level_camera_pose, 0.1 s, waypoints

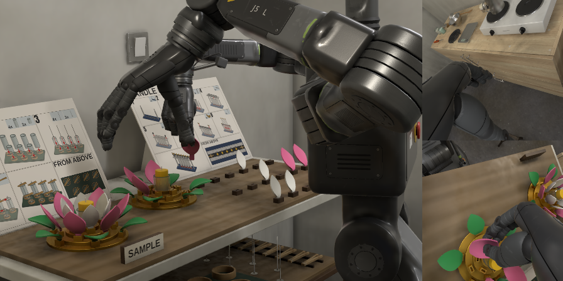R -63 329 1708, 6 92 39, -11 40 -91, 0, tips 15 40 124, 23 54 125, 6 53 125, -10 43 56, -22 41 51. L -96 188 1002, 0 100 0, 99 0 17, 96, tips 15 12 123, 21 -106 124, 4 -106 125, -13 -107 122, -28 -104 102. Base. Camera 504, 0 19 98, 100 3 0
R484582677506592539489540409000t500500500i500500500m500500500r500500500l500500500 L476547501500600500599500517096t500500500i500500500m500500500r500500500l500500500 B500500500

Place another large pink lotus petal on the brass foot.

R476584668490592538524539411000t501510496i499495498m499494497r501499500 L476547501500600500599500516096
